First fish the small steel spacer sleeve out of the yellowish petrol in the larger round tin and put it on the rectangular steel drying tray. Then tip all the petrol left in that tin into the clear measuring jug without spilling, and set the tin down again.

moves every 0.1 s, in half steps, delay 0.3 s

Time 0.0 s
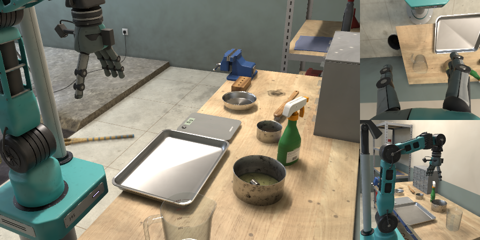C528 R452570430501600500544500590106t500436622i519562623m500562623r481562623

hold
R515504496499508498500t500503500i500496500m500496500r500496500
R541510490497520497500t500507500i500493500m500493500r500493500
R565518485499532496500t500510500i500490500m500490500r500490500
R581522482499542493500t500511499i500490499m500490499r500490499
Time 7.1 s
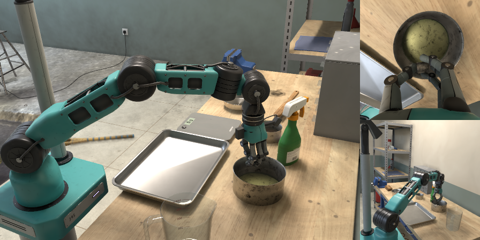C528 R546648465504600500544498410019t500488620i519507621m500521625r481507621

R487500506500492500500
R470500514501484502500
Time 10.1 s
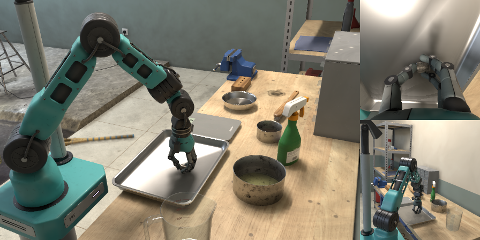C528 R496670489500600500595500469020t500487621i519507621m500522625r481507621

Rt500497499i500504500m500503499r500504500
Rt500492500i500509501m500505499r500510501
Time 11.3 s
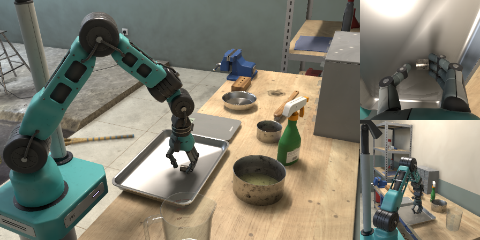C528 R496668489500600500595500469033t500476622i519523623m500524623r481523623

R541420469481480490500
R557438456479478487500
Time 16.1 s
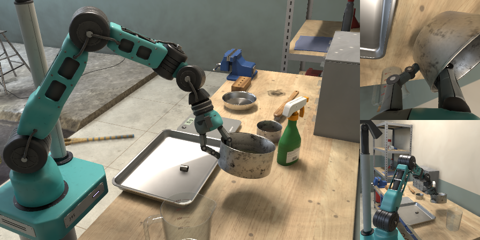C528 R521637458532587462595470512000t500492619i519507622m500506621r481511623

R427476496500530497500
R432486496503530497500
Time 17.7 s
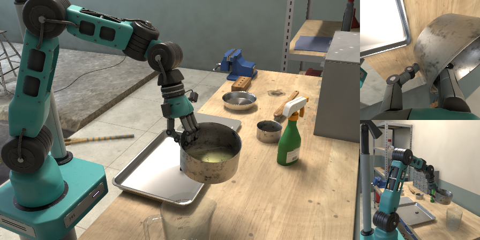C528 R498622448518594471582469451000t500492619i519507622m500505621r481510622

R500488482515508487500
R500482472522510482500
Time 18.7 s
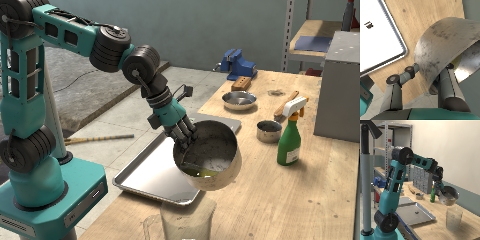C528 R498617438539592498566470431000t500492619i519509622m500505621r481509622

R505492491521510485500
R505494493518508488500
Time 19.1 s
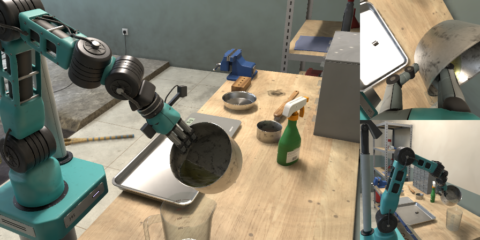C528 R498614433555582514554478419000t500492620i519509623m500505621r481507621

R503494495512508490500
R503496495512508490500
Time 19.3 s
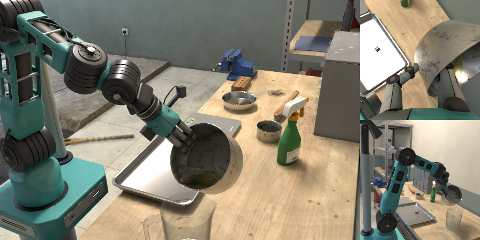C528 R499613433558580517551481416000t500492620i519509623m500505621r481507621

R503496495514508491500
R503496495514506491500
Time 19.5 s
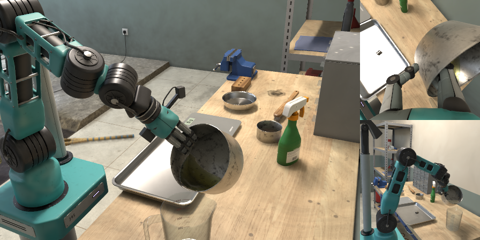C528 R499613432562576521548484414000t500492620i519509623m500505621r481507621

R502496493512506490500
R499496493512508490500
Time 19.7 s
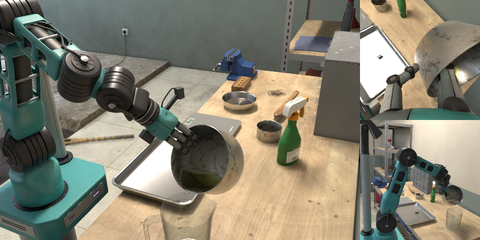C528 R500612432565573522545487412000t500492620i519509623m500505621r481507621

R499496493514508491500i500489495m500488493r500490496
R499498493514508491500
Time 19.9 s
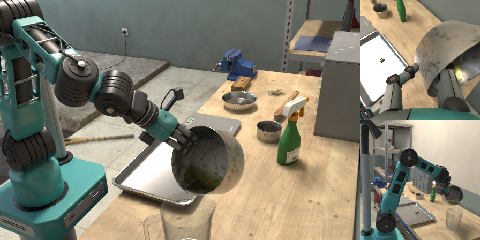C528 R500612431568569525543491410000t500492620i519510623m500505621r481507621

R499498493514508491500
R499496493512508493500
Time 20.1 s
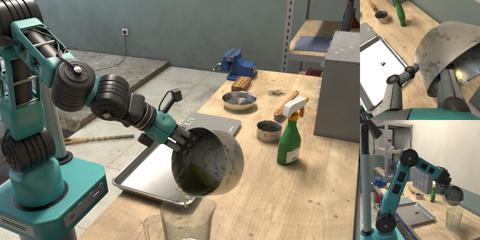C528 R500611430571566526539494408000t500492620i519510623m500505621r481507621

R500496490512510493500
R499498493514510491500
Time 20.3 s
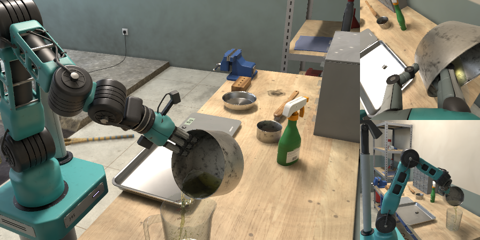C528 R500611430573562528537498407000t500492620i519510623m500505621r481507621

R496500493514508491500
R496500493514508491500
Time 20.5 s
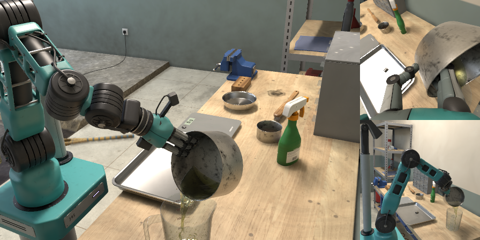C528 R500611429576559528534501406000t500492620i519510623m500505621r481507621

R496500493514508491500
R496500493511508491500
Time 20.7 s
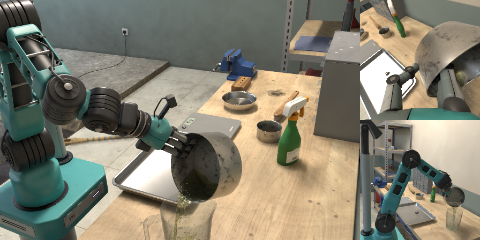C528 R500611428578556528531505405000t500492620i519510623m500505621r481507621

R496500493511508491500
R496500493514508491500
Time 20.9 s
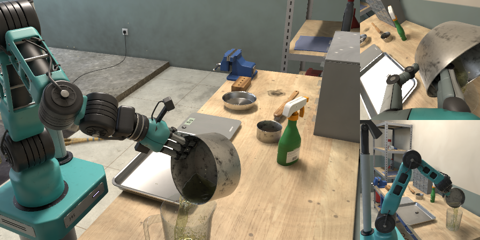C528 R499611427581551529528510404000t500492620i519510623m500505621r481507621

R496500493514508491500
R495502494512508490500r500492496
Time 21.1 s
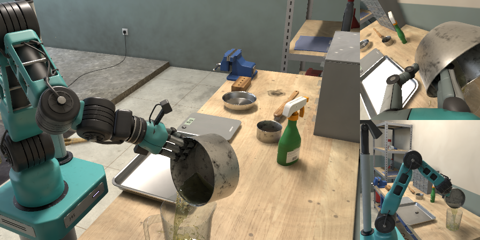C528 R499611426583548529526513404000t500492620i519510623m500505621r481507621

R494500492512508490500
R494500492511508491500
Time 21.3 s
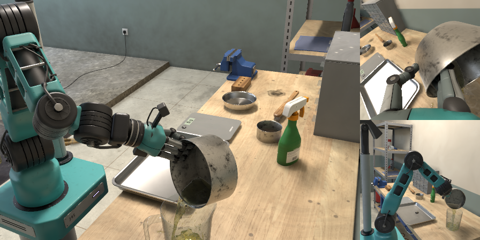C528 R499611426585544529523518404000t500492620i519510623m500505621r481507621

R494500492510508490500
R494498492511508488500
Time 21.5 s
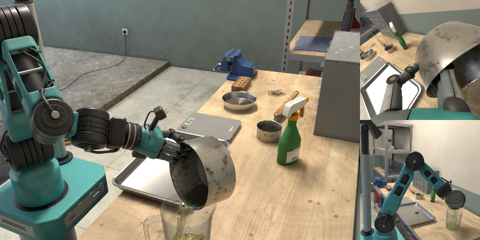C528 R498611425588539528521521405000t500492620i519510623m500505621r481507621

R494494492511506485500
R491494492510506484500
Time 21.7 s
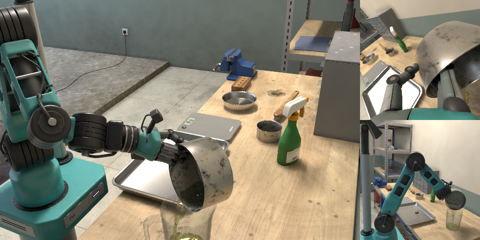C528 R498611424590535527519525405000t500492620i519510623m500505621r481507621

R491496492512508483500
R492496494510506484500
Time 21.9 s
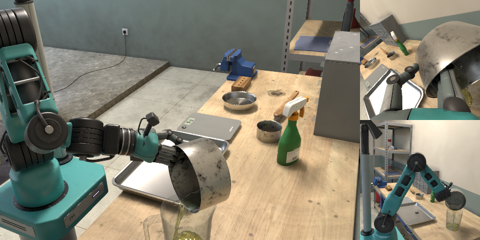C528 R497610423592530526517528406000t500492620i519510623m500505621r481507621

R492496494510504487500t500517491i500488495m500487492r500492497
hold
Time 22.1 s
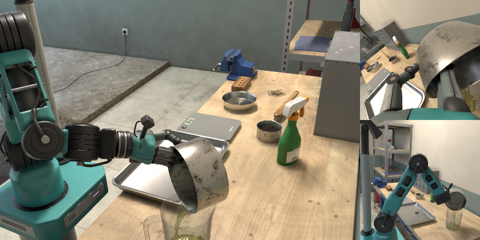C528 R496610422594523525517531406000t500492620i519510623m500505621r481507621

R499500498502502496500
R500500500
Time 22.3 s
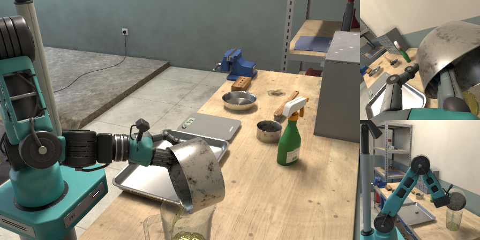C528 R495609422596517524517534407000t500492620i519509623m500505620r481507621

hold
hold
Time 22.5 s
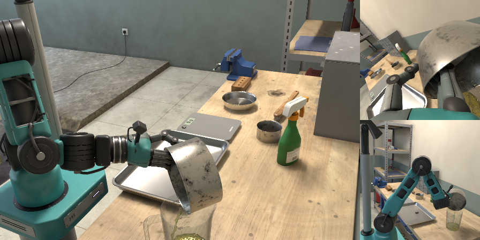C528 R495609421596515523517535408000t500492620i519509623m500505620r481507621

hold
hold
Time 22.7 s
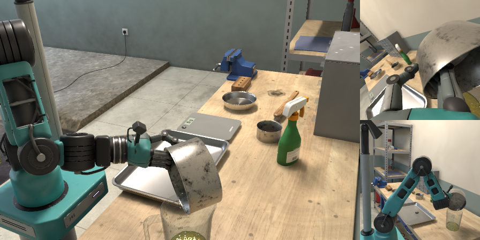C528 R495609421596514523516535408000t500492620i519509623m500505620r481507621

hold
hold
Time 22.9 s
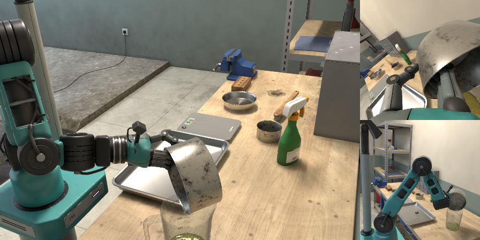C528 R495609421596514523516535408000t500492620i519509623m500505620r481507621

hold
hold
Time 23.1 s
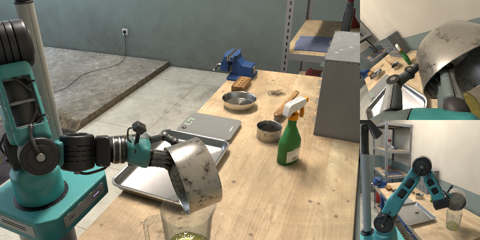C528 R495609421596514523516535408000t500492620i519509623m500505620r481507621

hold
hold
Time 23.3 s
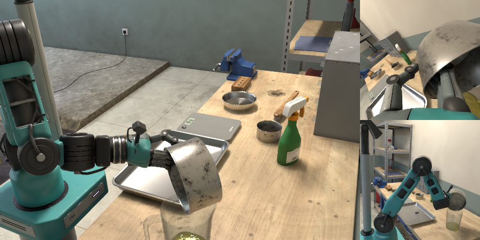C528 R495609421596514523517535408000t500492620i519509623m500505620r481507621

Rr500493498
R501500502497498503500
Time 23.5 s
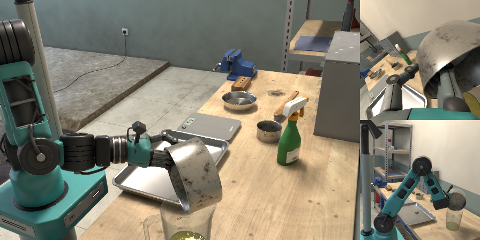C528 R495609421596514523517535408000t500492620i519509623m500505620r481507621

R507500505494496508500
R509502508487492516500
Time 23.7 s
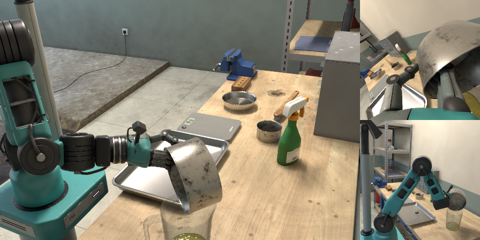C528 R495609421596514523517535408000t500492620i519509623m500505620r481507621

R513504513482488522500
R515504516476486527500
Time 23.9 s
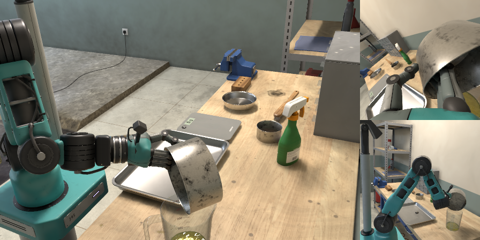C528 R495609421596516523517534408000t500492620i519509623m500505620r481507622

R515498519472484528500
R512494518469480528500
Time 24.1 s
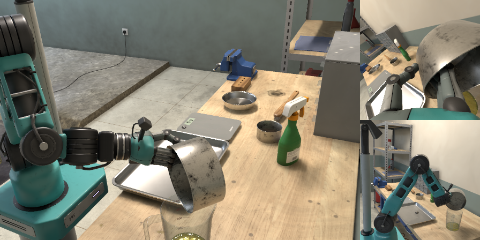C528 R496610422594523526518530406000t500492620i519509623m500505620r481507622

R510494518466478528500
R507498518465478526500
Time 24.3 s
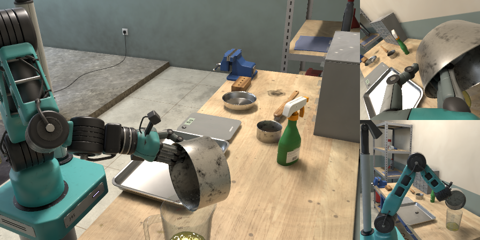C528 R498610424589535528520524405000t500492620i519509623m500505620r481507622

R504500520465478524500
R502504519467478522500
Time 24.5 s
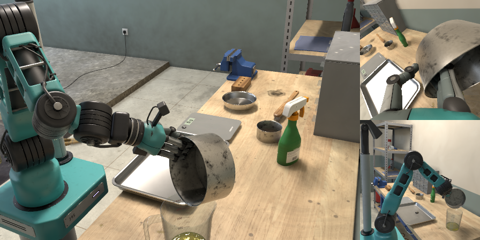C528 R499610426585545530524517405000t500492620i519509623m500505620r481507622

R498506517465478524500
R496506517464478522500
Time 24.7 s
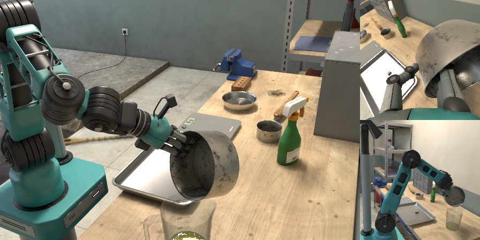C528 R500610428575559529533505406000t500492620i519509622m500505620r481507622

R491506515464478522500
R491508515464480522500
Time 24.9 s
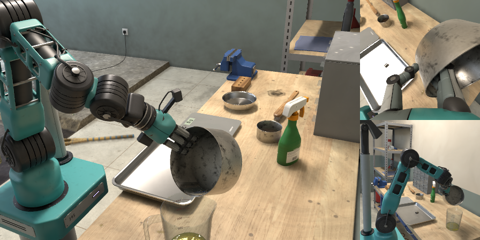C528 R500611430568568527540497408000t500492620i519509622m500505620r481507622

R492510519461480522500
R495514525460480520500
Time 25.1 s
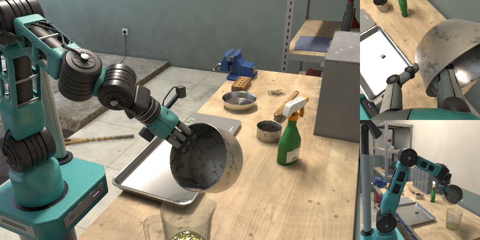C528 R499612432560577523548489413000t500492620i519509622m500505620r481507622

R497516531460480517500r500491496
R499516537461478516500
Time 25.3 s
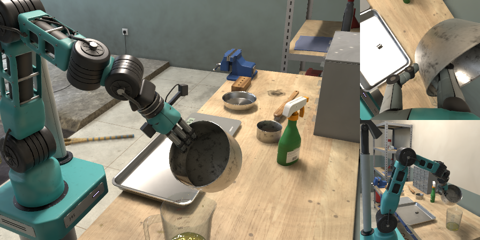C528 R498613434552584516555481419000t500492620i519508622m500505620r481507622

R505516540461476516500
R515518540463472512500
